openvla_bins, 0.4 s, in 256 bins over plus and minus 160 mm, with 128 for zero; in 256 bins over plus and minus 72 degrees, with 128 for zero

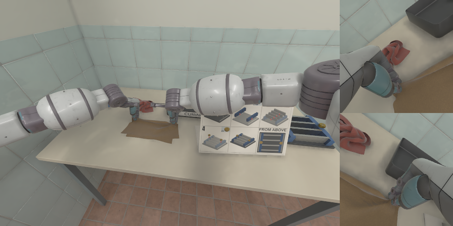R 22 42 796, 0 77 64, 18 -63 76, 0, tips 20 48 154, 35 56 153, 6 62 154. L -212 23 833, 0 77 64, -17 63 -76, 0, tips 20 -47 154, 27 -64 155, 6 -62 155. Base. Head 6 40. Camera 587, 0 -77 -64

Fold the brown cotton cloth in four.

129 121 131 128 128 128 0 128 128 128 128 128 128 128 128 128 129 122 132 129 128 128 0 128 128 128 128 128 128 128 128 128 128 128 128 128 128
